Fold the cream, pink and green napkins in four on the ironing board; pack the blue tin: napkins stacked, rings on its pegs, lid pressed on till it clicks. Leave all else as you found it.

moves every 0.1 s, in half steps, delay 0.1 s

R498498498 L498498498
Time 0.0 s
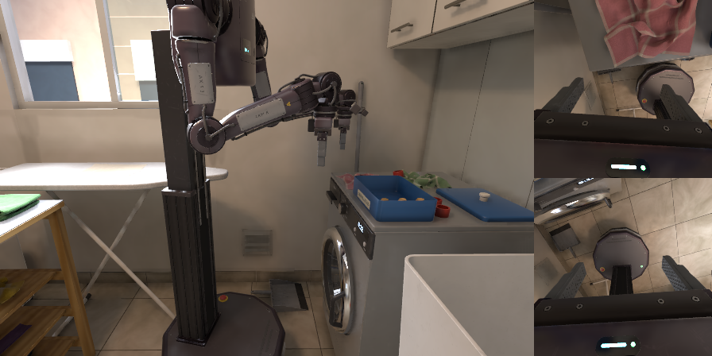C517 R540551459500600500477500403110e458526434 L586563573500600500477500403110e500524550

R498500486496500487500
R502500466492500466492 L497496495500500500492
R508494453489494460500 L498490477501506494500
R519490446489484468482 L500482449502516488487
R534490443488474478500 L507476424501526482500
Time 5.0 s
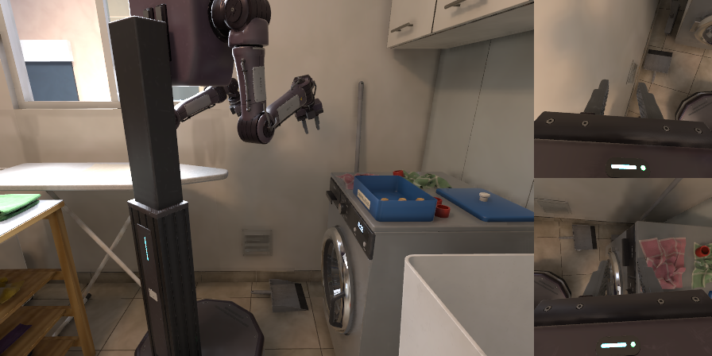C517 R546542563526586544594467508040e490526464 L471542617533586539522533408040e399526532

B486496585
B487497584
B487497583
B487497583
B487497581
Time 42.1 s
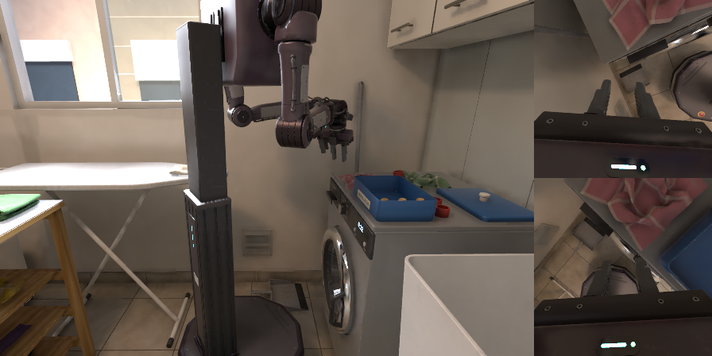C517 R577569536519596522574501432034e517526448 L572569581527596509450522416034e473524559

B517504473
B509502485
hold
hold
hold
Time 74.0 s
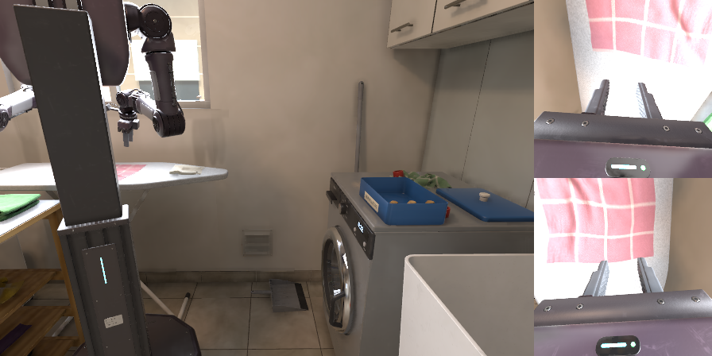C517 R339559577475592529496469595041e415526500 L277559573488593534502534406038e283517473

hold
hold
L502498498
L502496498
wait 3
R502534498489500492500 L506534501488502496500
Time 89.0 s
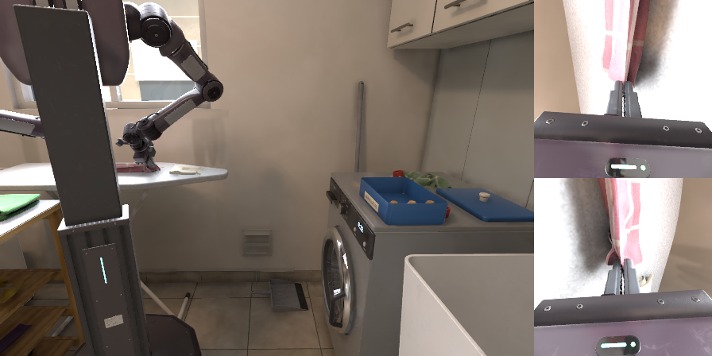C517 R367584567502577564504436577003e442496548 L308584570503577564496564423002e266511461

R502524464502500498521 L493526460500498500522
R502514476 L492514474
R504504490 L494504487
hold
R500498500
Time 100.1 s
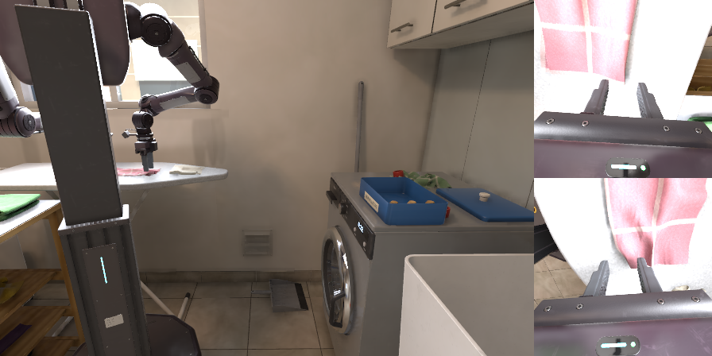C517 R367585558499600500504500600040e440499547 L306585560499600501496501400040e303522473

R501526494 L501526496
R500526498 L498526498500500500500
R500524500 L498526498
R500514500
R498504498 L499506496
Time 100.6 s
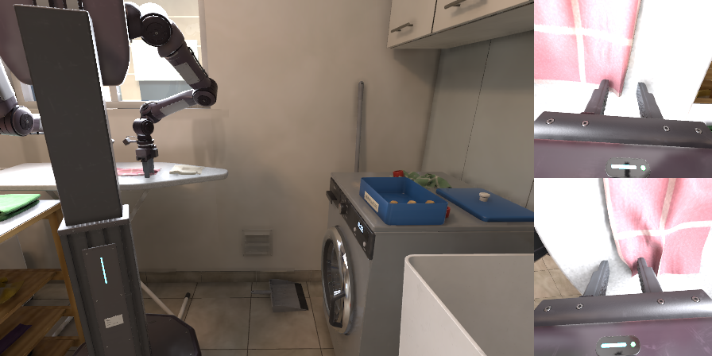C517 R367592557500600500504500600040e438501546 L306592560499600500496500400040e300521474

hold
R498506498500500500492 L498504498498500500492
hold
R498504500
L498506498
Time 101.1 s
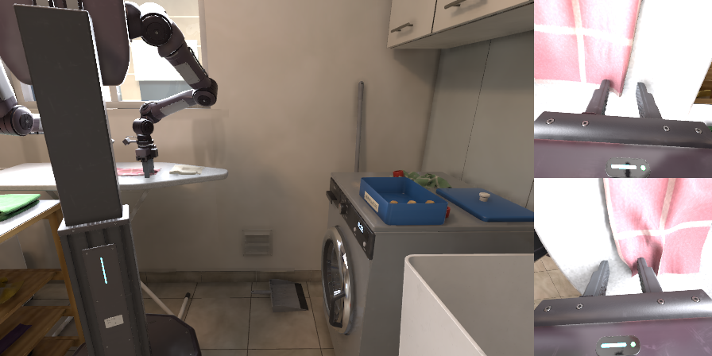C517 R367592557500600501504499600040e438501546 L306592560499600500496500400032e300521475

hold
hold
R499504496498500500492 L499506496500500500492
R498504498 L498506500
R500504498498500500492 L498504500498500500492
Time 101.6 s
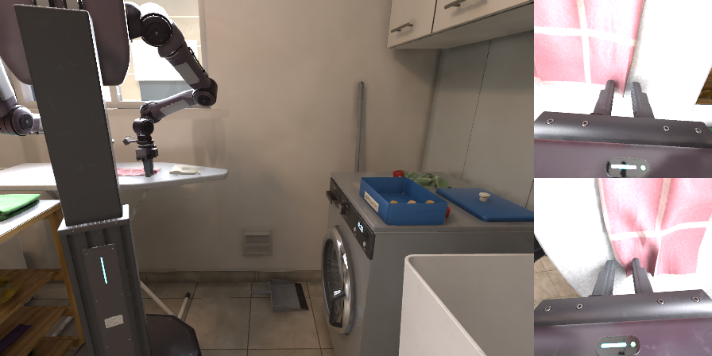C517 R367592558500600501504499600024e438501546 L306592561499600501496501400024e300521475

R500504502 L498504502
R500504502498500500492 L500504502498500502493
R501504506 L499506506
R502504502498500500495 L499506506500500500495
R501504506 L499506506
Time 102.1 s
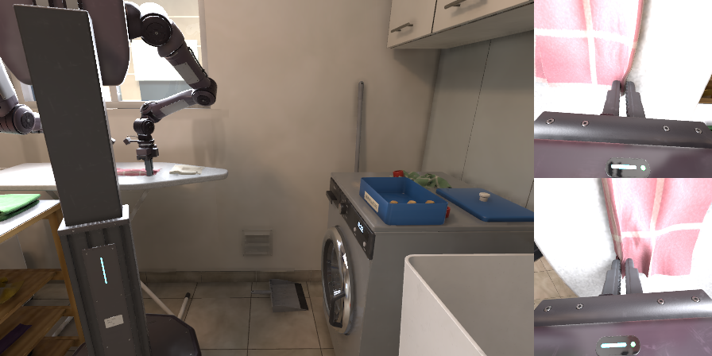C517 R367592560500600500504500600003e437501546 L306592562499600500496500400003e300520477

R501506506 L501506506
R501506508 L501506506
R501504508 L501506506
R501504506
L500506502
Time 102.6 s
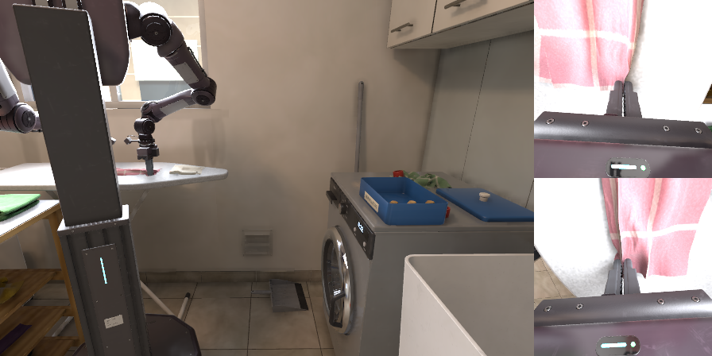C517 R367592561500600499504501600002e437500547 L306592564499600500496500400002e300519479

hold
hold
Le509504497
Le518508491
Le520508489
Le520506489
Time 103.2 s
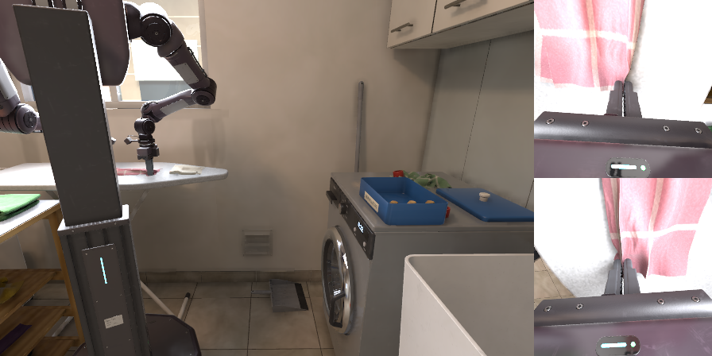C517 R367592561500600499504501600002e437500547 L306592564499600500496500400002e301520478

Le520506491
Le517504493
Le517502497
Le518502499
hold
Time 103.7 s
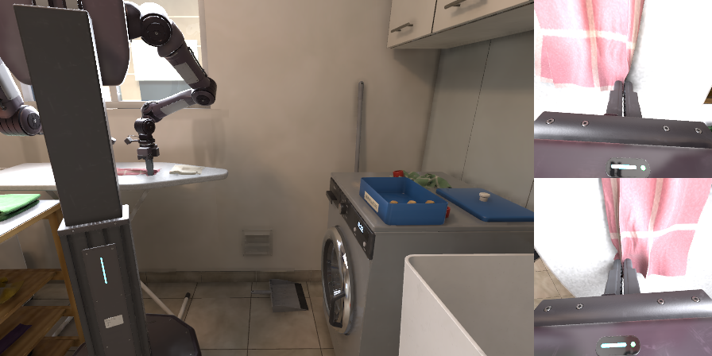C517 R367592561500600499504501600002e437500547 L306592564499600500496500400002e307521475

Le517500505
R502496502 L500496498
R502476502 L500476498
R500448502506500501500 L500450502504500501500
R500426502515498505500 L502428502516500503500
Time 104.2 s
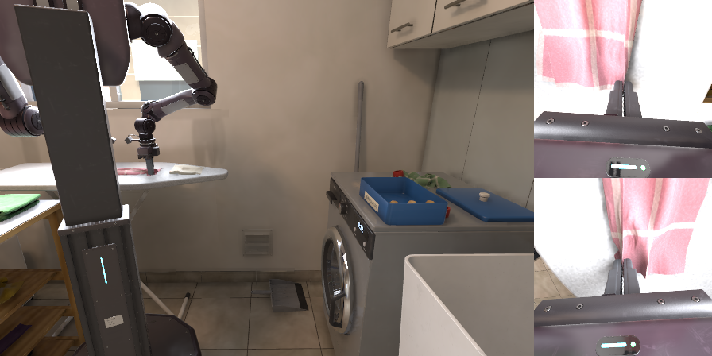C517 R367590562500600500504500600002e438500547 L306590564499600500496500400002e310522474

R501416504523498510500 L502416502526502502500
R503410507526498513500 L499410504532502503500
R503410509529500511500 L498408510534502504500
R500414512529500511500 L500414514534504504500
R499424516527498511500 L499426518533504508500
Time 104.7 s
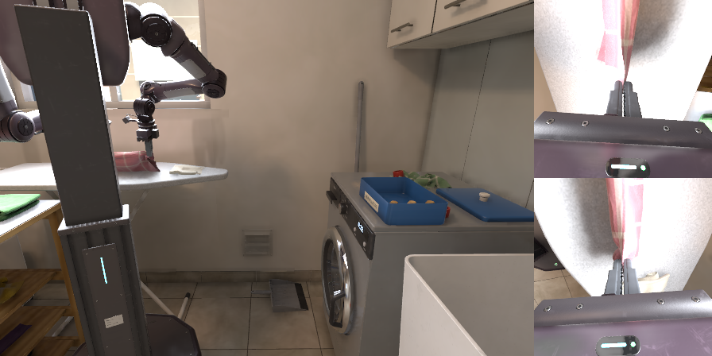C517 R368567564491597520504480598002e448492547 L306567566496597524494523403002e307525463

R499444520523498510500 L496446522528506513500
R498462522519500507500 L496462522523510520500
R500474522 L496474524517514529500e424486520
R500480524504500499500 L496482526512516537500
R502484527 L494488525509516540500
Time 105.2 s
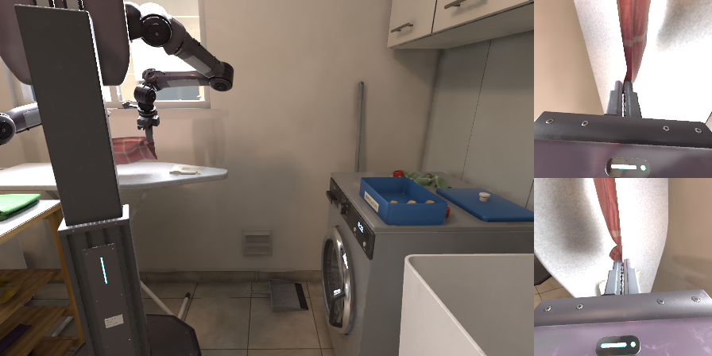C517 R368553570483591538506463593002e455486547 L306553573485587547481544412002e294524461

R502486525502502498500 L494490525509516540500
R504490525504502499500 L494492525511516540500
R504492525 L494494525511516540500
R504494525503500496500 L494496525509514542500
R506496525503500496500 L493496527509514542500
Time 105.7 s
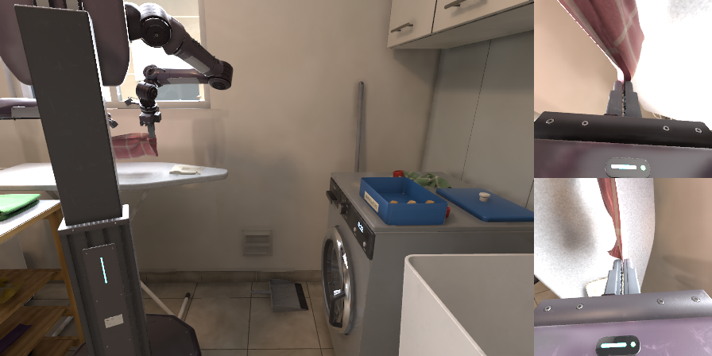C517 R368550578484590540506461592002e454485548 L305551580463572559451539422002e272509477

R506498527503502496500 L493498529509514542500
R506498527 L493498529509514542500
R508496528505502497500 L493496529509516542500
R508496528 L493494529511516542500
R508496526 L493494529511514542500
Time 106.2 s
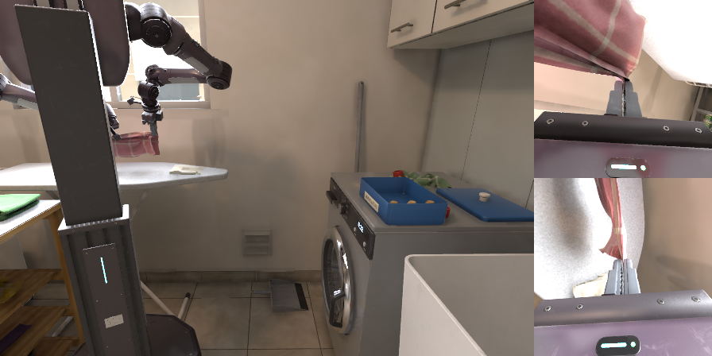C517 R368549586486590542506459591002e452485550 L306551589449549571428522434002e270493497

R508496526503502496500 L493494529511512544500
R509498528 L493494529509512544500
R509498528503502496500 L493494529509514544500e550488531
R509496528505502495500 L493494527511514542500
R509496528 L493492527511512542500
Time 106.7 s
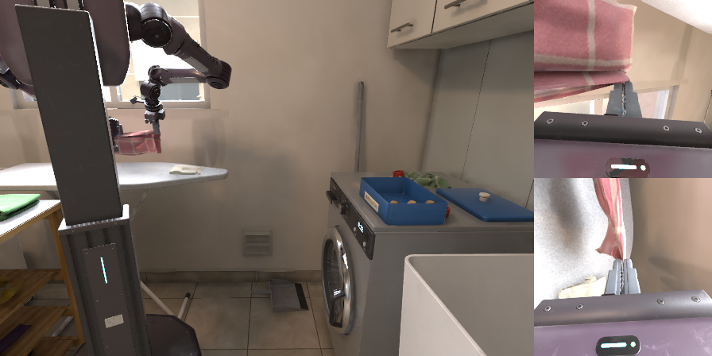C517 R368549594486589543506457590002e451484551 L306550597448521583415497447002e281484510

R511496528 L493494529511512544500
R511496528503502494500 L495494530511512544500e548542492
R514498527 L497494528511512542500e544576467
R512498522503502494500 L495494519508510538500e537574464
L491494507506504523500
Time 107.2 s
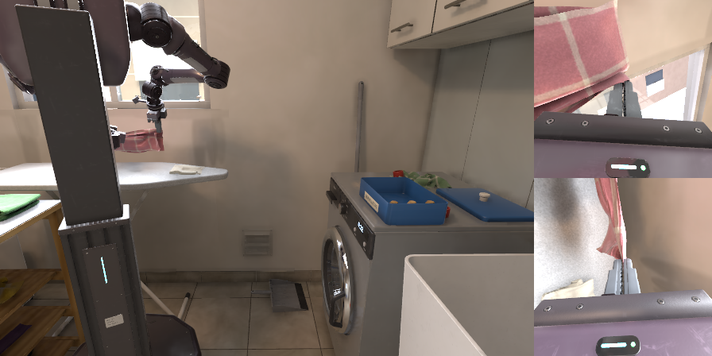C517 R368548602488588546506455589002e450484552 L308549606458494591414469459002e294490511

R512498502 L488496498
hold
hold
hold
hold
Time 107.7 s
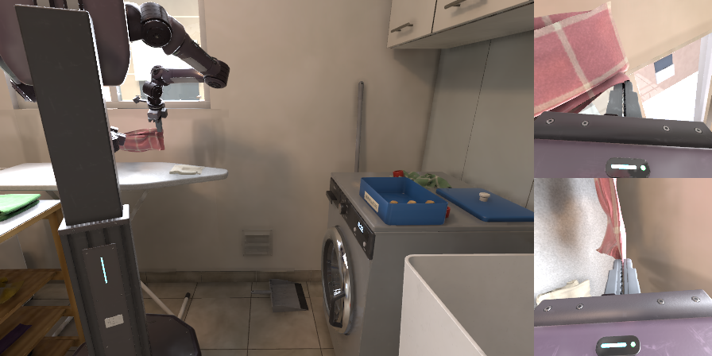C517 R368548604488588546505454589002e449484552 L309548607462488592416462461002e297495509

R511500498 L486498498
hold
hold
hold
hold
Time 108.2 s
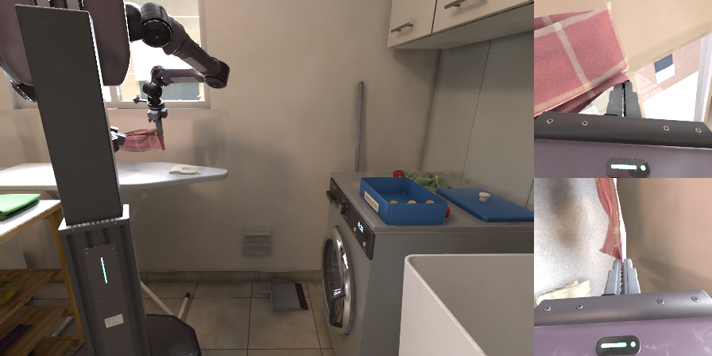C517 R368548604488588546505454589002e449484552 L309548607462488592416462461002e297495509

hold
hold
hold
hold
hold
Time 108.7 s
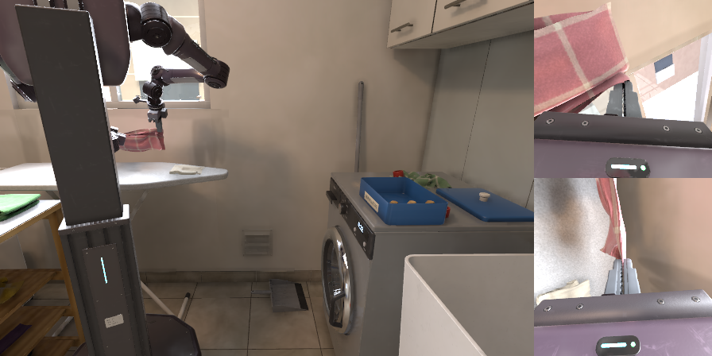C517 R368548604488588546505454589002e449484552 L309548607462488592416462461002e297495509

hold
hold
hold
hold
L486498498492488485500e489506494
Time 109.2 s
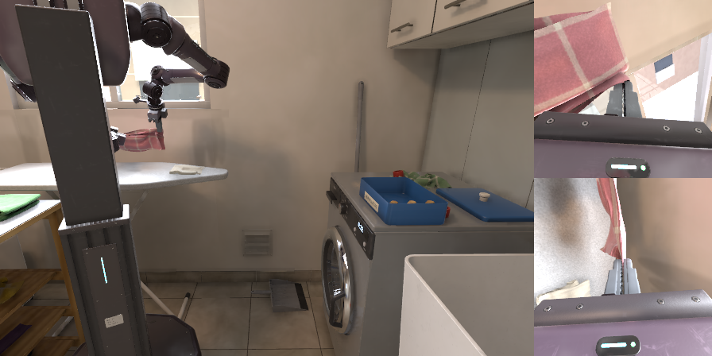C517 R368548604488588546505454589002e449484552 L309548607462488592416462461002e297495509

L486500498487480467500e478510488
Re501494504 L486498498486478461500e476510486
L488498496487478459500
L488498496487478459500
L490500498487480459500
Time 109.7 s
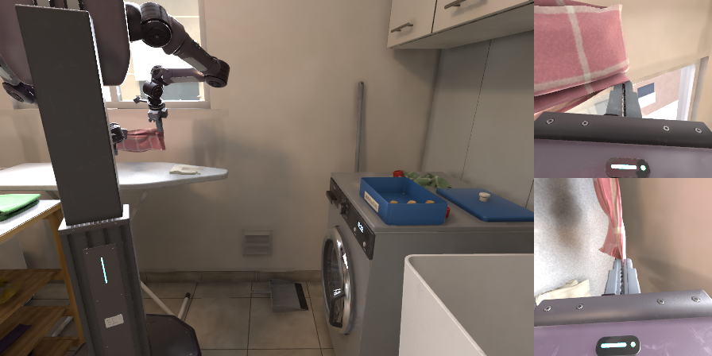C517 R368548604488588546505454589002e450483553 L308548607451509587414482453002e291496506

L492500499487480459500
L492500497487480457500
L493500495487480457500
L495498495487480457500
L496498497487480457500
